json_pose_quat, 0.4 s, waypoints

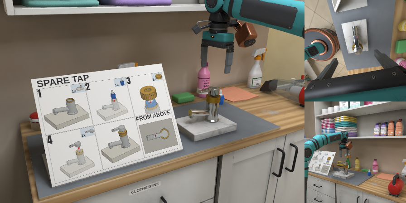R 662 132 256, 0 1 -100, 99 14 0, 110. Base. Camera -143 729 486, 86 -37 -35, -40 -92 0
{"arm": {"position": [0.662, 0.132, 0.256], "rotation": [0.004, -0.657, -0.754, -0.002], "gripper": 0.110}, "base": [0.000, 0.000, 0.000]}

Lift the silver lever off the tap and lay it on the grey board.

{"arm": {"position": [0.666, 0.119, 0.257], "rotation": [0.000, -0.687, -0.727, 0.001]}}
